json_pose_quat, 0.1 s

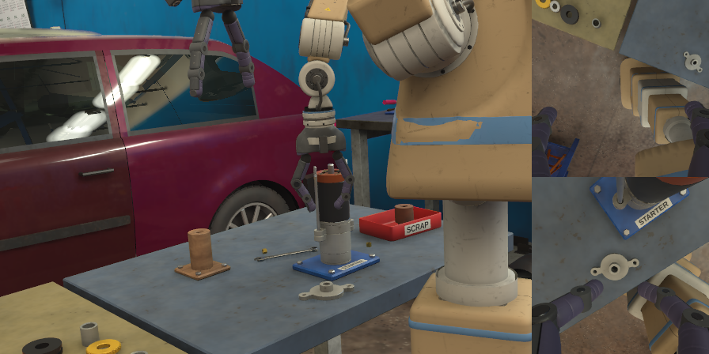R 292 -89 171, -1 0 -100, -87 -49 1, 35, tips 0 -26 146, 0 25 147. L 301 241 426, 0 0 -100, 0 -100 0, 126, tips 0 75 146, 0 -74 147. Base. Camera -159 1047 470, 44 -88 -19, -90 -44 -7
{"right": {"position": [0.292, -0.089, 0.171], "rotation": [0.004, 0.862, -0.506, -0.001], "gripper": 0.035, "thumb": [0.000, -0.026, 0.146], "index": [0.000, 0.025, 0.147]}, "left": {"position": [0.301, 0.241, 0.426], "rotation": [0.000, -1.000, 0.000, 0.000], "gripper": 0.126, "thumb": [0.000, 0.075, 0.146], "index": [0.000, -0.074, 0.147]}, "base": [0.000, 0.000, 0.000]}

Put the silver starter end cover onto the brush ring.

{"right": {"position": [0.288, -0.071, 0.123], "rotation": [0.000, 0.894, -0.449, 0.000], "gripper": 0.034}}
